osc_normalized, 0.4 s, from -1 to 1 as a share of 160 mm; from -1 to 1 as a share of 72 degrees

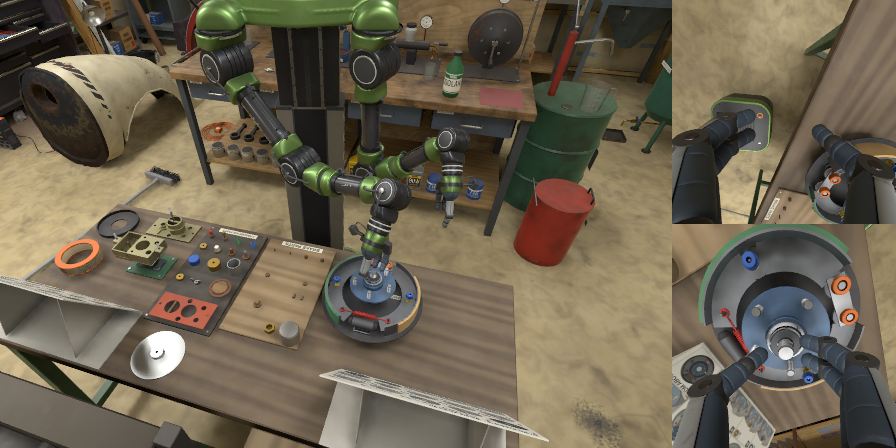R 544 227 163, 0 1 -100, -83 56 0, 35, tips 0 -26 146, 12 25 147, -12 26 147. L 306 454 168, 1 -1 -100, 100 0 1, 61, tips 0 40 145, 12 -39 147, -12 -39 147. Base. Camera 1254 166 998, -73 -4 -68, -4 100 -1

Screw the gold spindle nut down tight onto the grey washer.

[0.110, -0.352, 0.136, -0.001, 0.003, 0.019, 0.07, 0.000, -0.063, 0.000, 0.000, 0.063, 0.000, 0.000, 0.057, 0.000, 0.000, 0.000, 0.000, 0.000, 0.000, 0.000, 0.02, 0.000, 0.000, 0.000, 0.000, 0.000, 0.000, 0.000, 0.000, 0.000, 0.000, 0.000, 0.000]
